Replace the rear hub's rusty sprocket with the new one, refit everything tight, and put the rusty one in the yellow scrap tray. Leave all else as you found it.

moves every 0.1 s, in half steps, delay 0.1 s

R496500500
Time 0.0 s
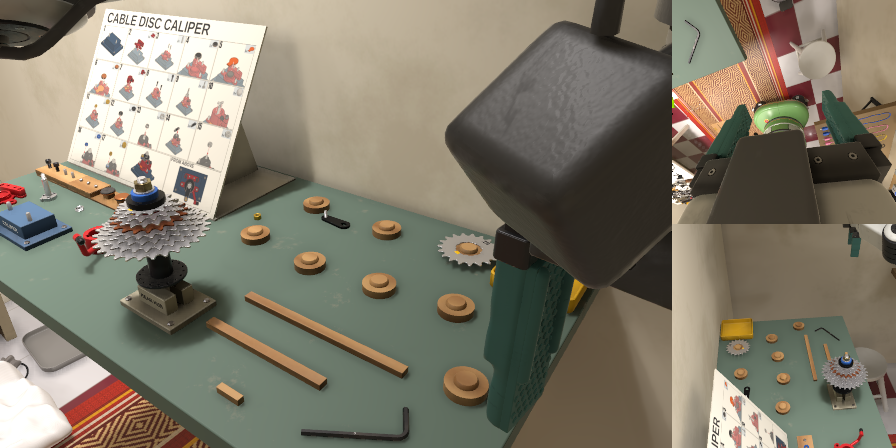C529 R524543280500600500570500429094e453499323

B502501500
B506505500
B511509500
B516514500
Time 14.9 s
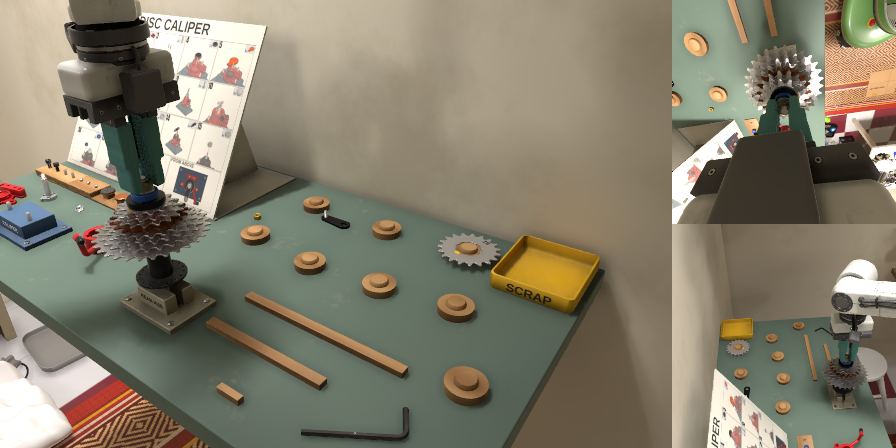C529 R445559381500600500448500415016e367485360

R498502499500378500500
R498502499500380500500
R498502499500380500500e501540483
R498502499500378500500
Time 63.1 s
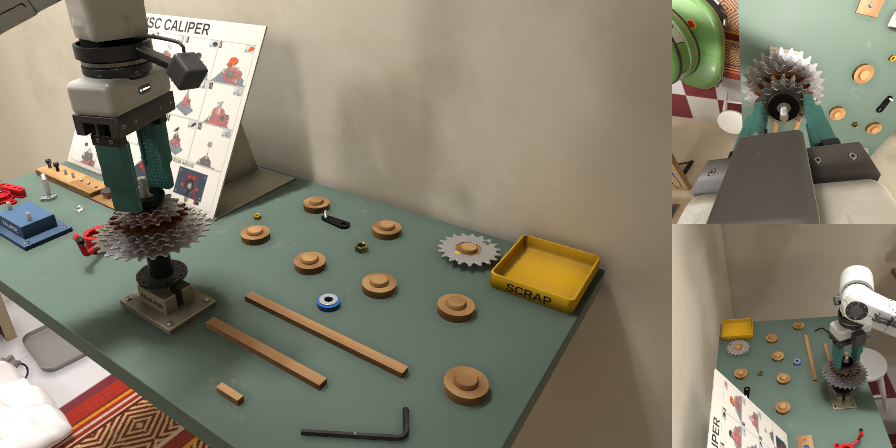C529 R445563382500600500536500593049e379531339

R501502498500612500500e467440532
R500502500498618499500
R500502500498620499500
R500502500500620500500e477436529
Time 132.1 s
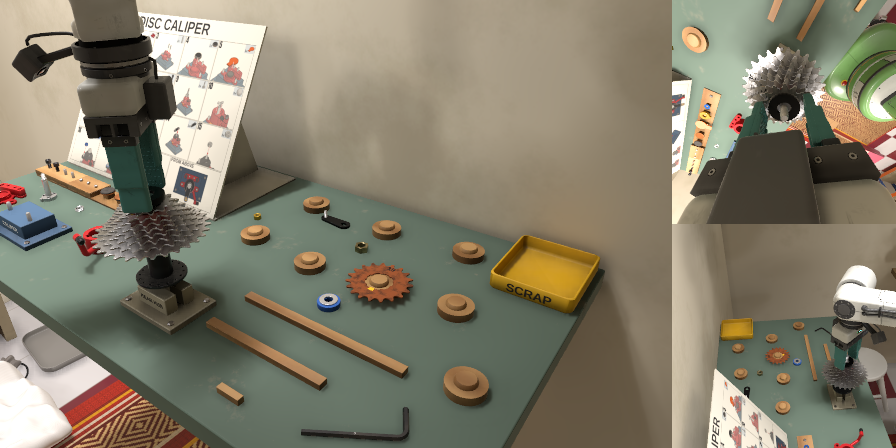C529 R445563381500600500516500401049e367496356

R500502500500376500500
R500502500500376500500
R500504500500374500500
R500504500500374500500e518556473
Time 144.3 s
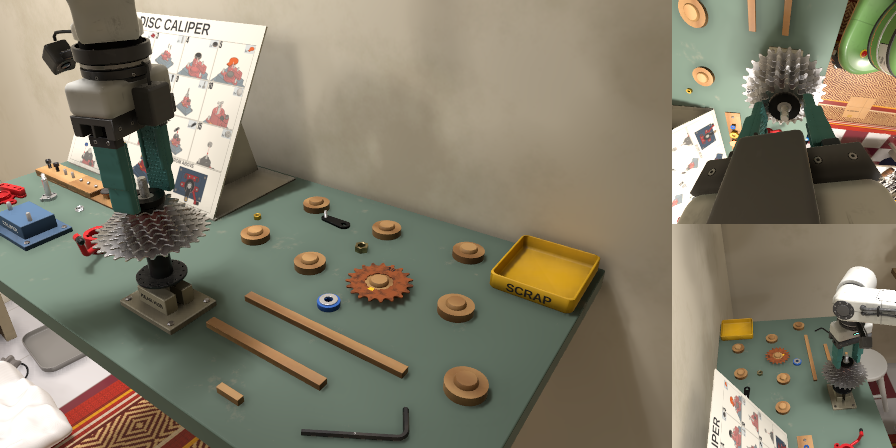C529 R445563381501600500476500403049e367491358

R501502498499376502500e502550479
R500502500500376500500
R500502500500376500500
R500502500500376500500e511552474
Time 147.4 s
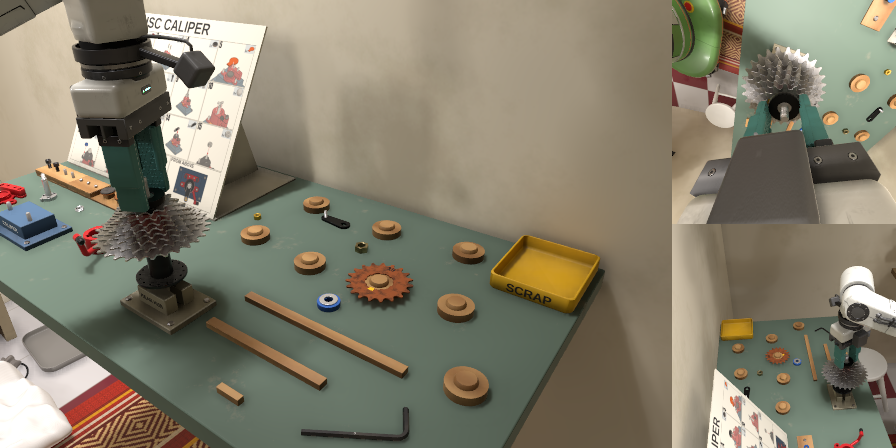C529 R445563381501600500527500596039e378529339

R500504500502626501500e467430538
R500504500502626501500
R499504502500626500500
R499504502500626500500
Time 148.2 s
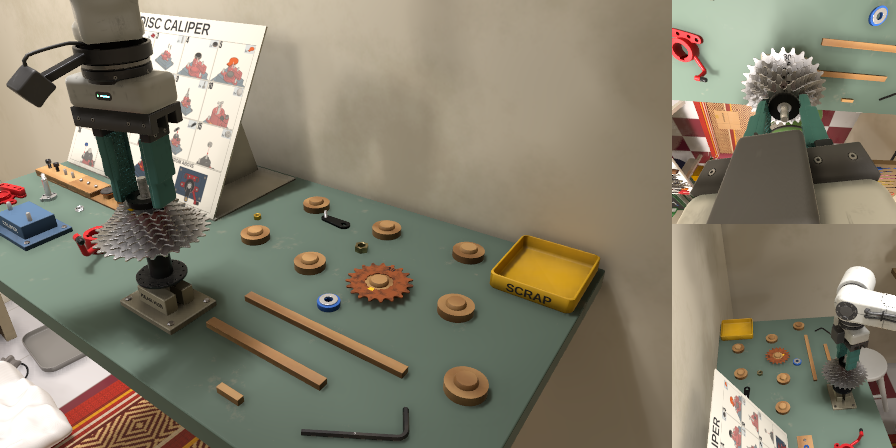C529 R445563381500600500589500453039e368503352

R500504500500624500500
R500504500500624500500
R500504500502626501500
R500504500502626501500
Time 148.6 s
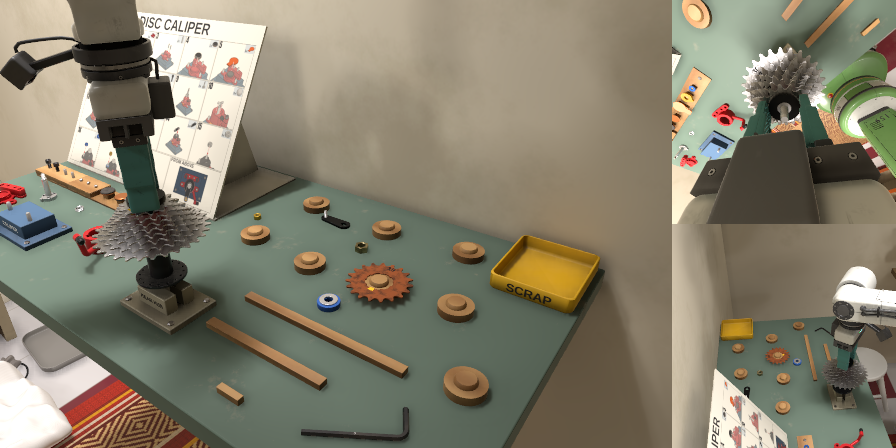C529 R445563381500600500519500402039e367491358

R500502500502626501500e511446526
R500502500500624500500
R500502500500624500500
R500502500500624500500
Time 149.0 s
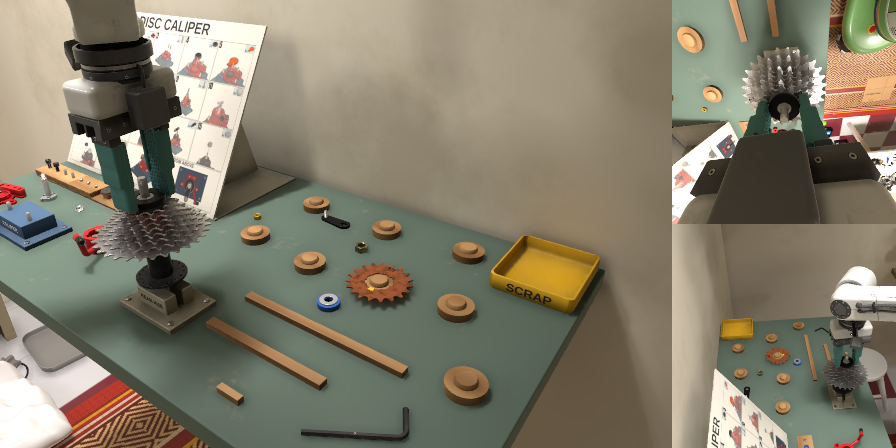C529 R445563381500600500435500424039e369481363

R500502500500626500500
R500502500500624500500e512456518
R500502500500620500500e507476509
R500502500500614500510e499492502
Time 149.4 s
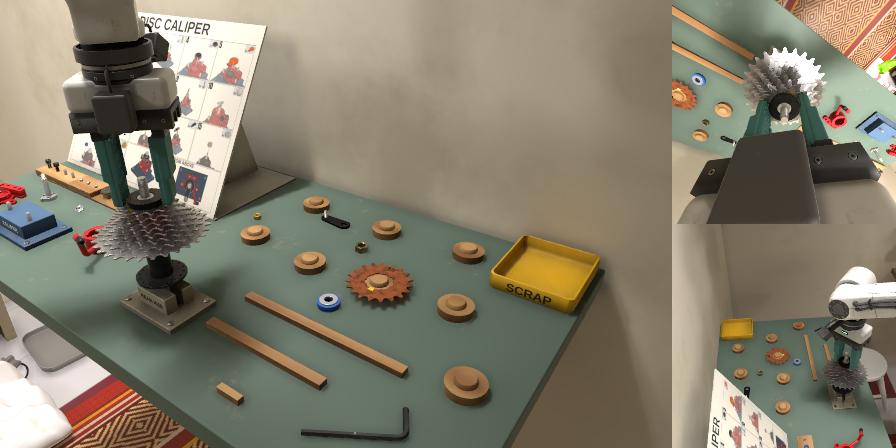C529 R445564381500600500400500503039e371473366

R500502500500582500500
R500502500500540500500
R500502500500476500500
R500502500500416500500
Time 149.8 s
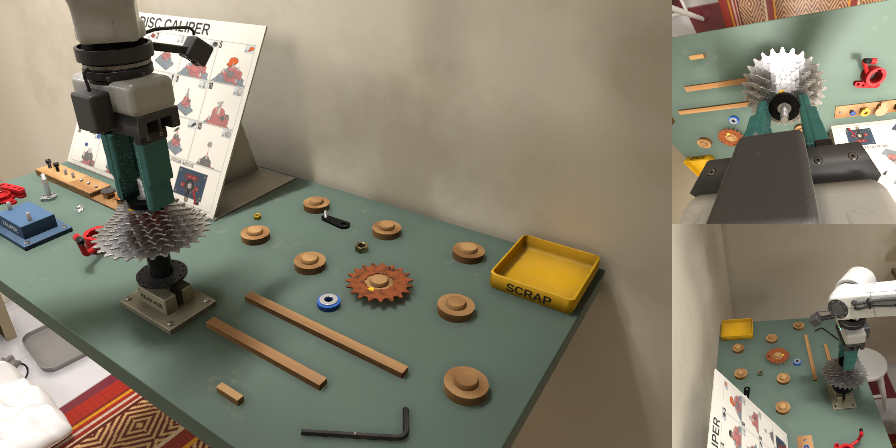C529 R445564381500600500418500557040e372472367

R500502500500382500500
R500502500502376501500
R500502500502376501500
R500502500500376500500
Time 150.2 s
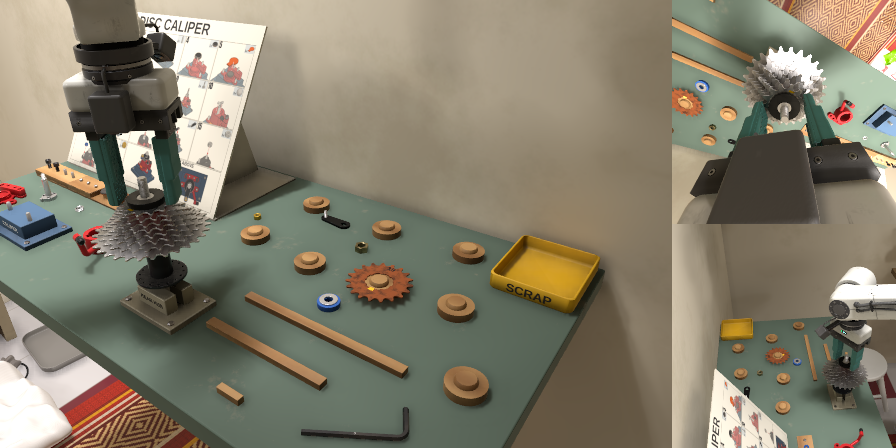C529 R445564381500600500401500490049e369478364

R501502498500376500500
R500502500500374500500
R500502500500374500500
R500502500500376500500
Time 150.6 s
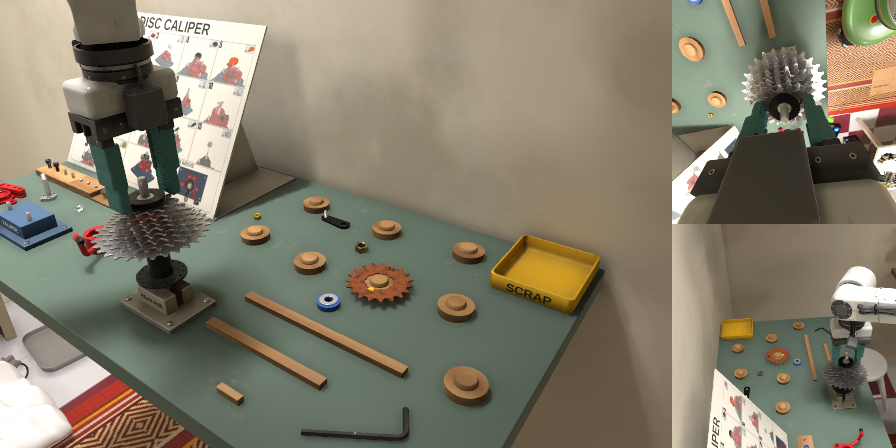C529 R445563381500600500446500416049e367488360

R500502500500376500500
R501504498500376500500
R500504500500376500500e506548476
R500502500500376500500
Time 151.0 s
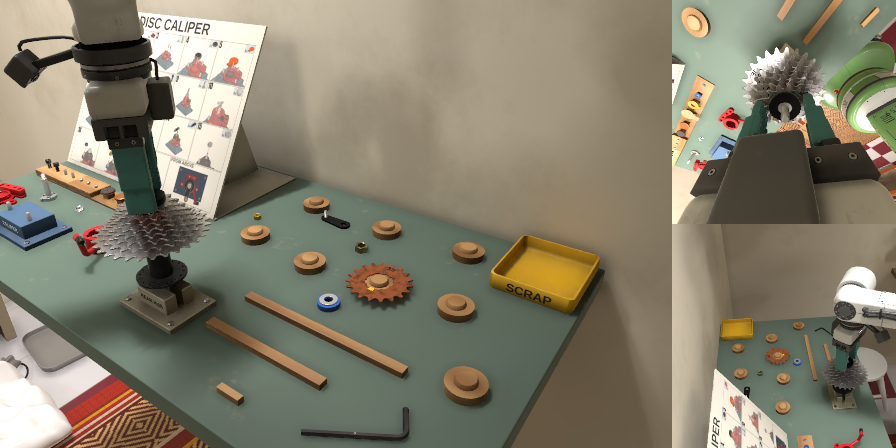C529 R445564381500600500532500405049e367500354

R500502500499374502500
R501502498500376500500
R500502500500376500500
R498502499500376500500
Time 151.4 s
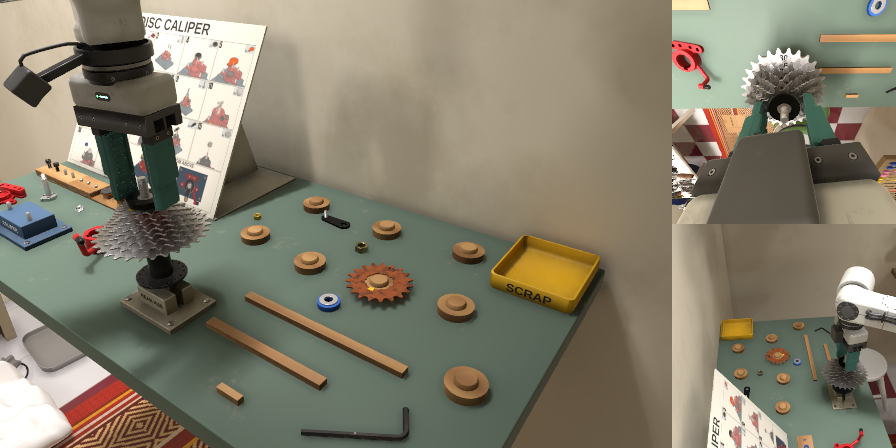C529 R445564381500600500594500465049e370511348

R500502500500376500500e528558470
R500502500500376500500
R500502500500376500500
R501504498500374500500e544562468
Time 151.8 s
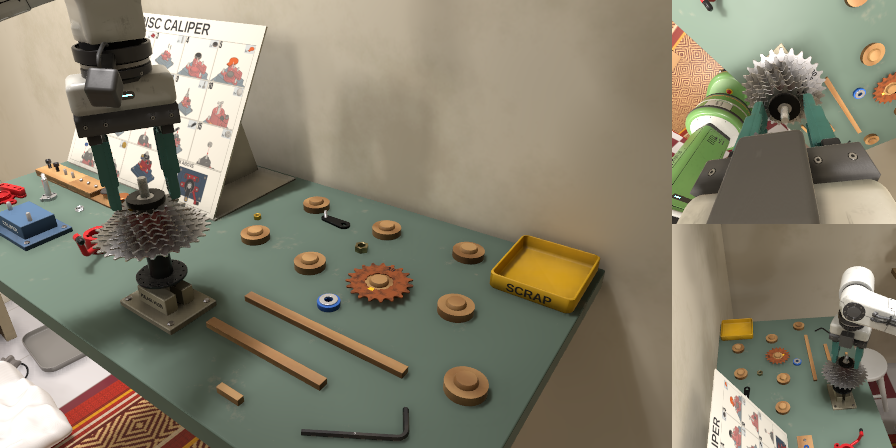C529 R445563382500600500586500551049e375524341

R501502498500374500500e539550475
R500502500500378500460e524526488
R500502500500412500460e506504500
R500502500500456500460e495492507
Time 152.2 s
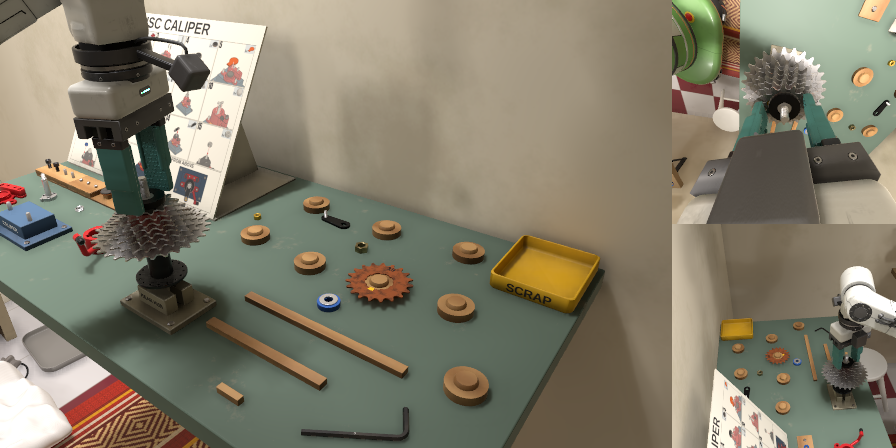C529 R445564381500600500514500599049e382535335

R500502500500486500460
R500502500500496500490
R500502500500500500490
R500502500500500500490
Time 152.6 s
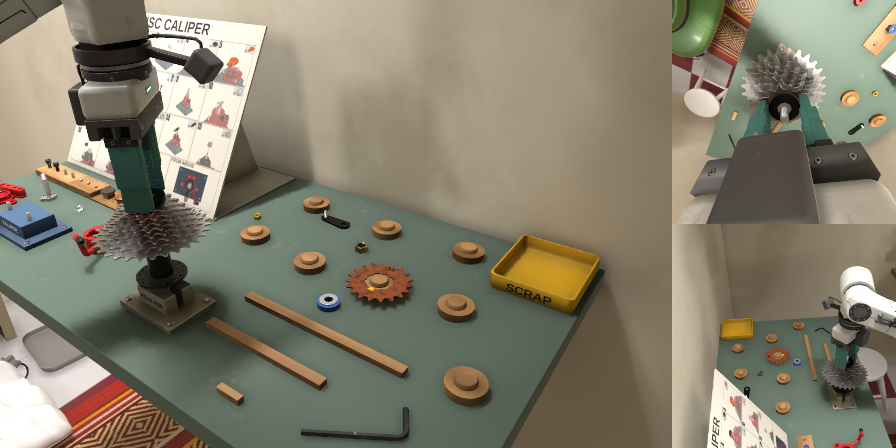C529 R445564381500600500494500600039e382534336

hold
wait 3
R500502500500546500500
R500502500500594500500e464448530
R500502500500616500500
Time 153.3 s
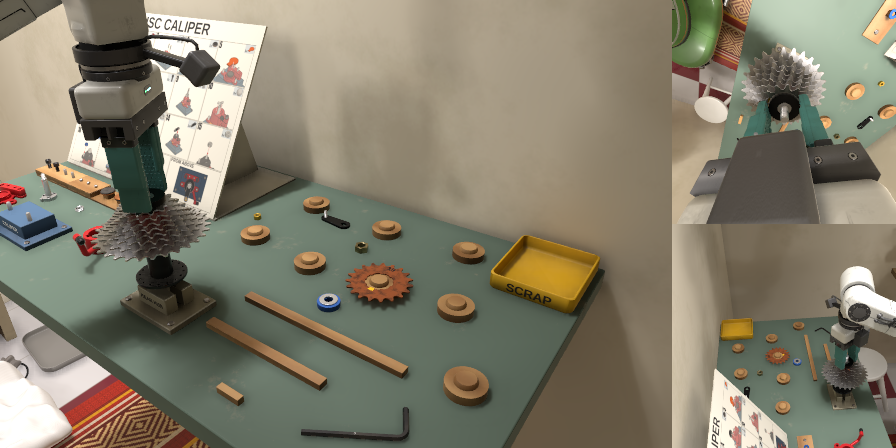C529 R445564381500600500515500599039e381533337

R500502500500618500500
R500502500502618501500e468434536
R500502500502616501500
R500502500502616501500
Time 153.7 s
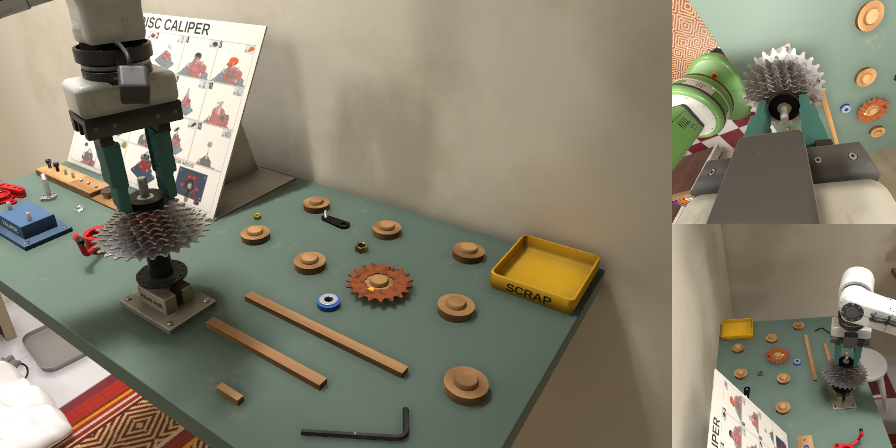C529 R445564381500600500577500564039e373520344

R500502500500616500500
R500502500500618500500e484436534
R500502500500618500500
R500502500502616501500
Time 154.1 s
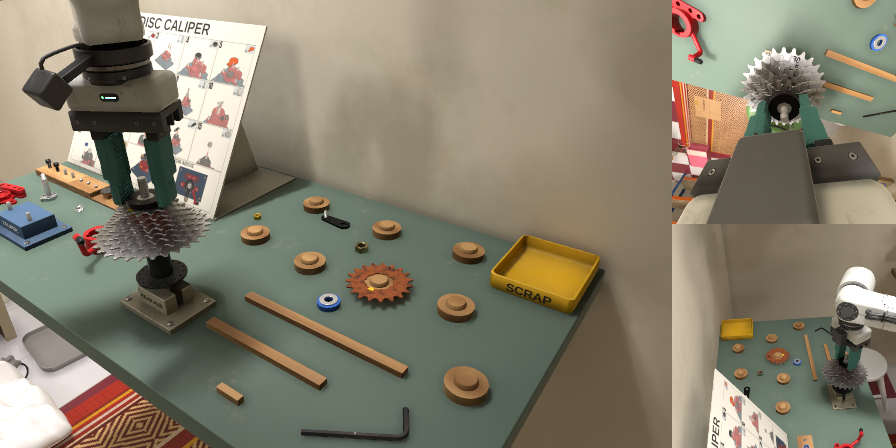C529 R445564381500600500597500475039e369507350

R500502500502616501500
R500502500500616500500
R500502500500616500500e499442528
R500502500500618500500
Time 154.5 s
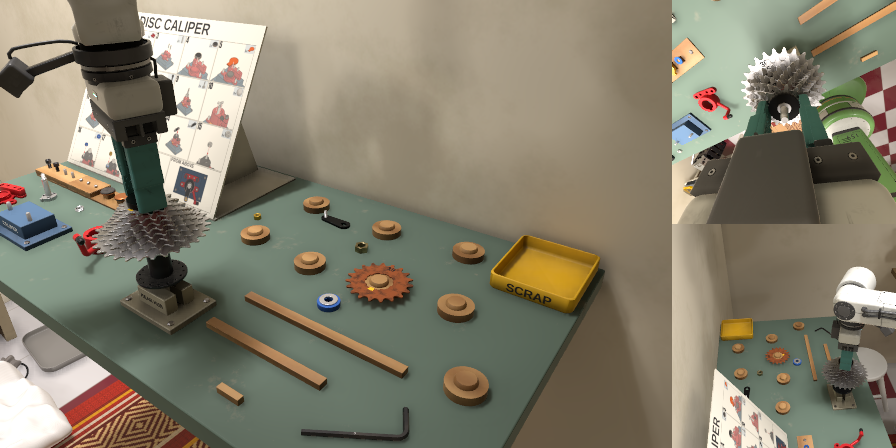C529 R445564381500600500547500412039e367497355

R500502500502618501500
R500502500502616501500
R500502500502616501500
R500502500500618500500
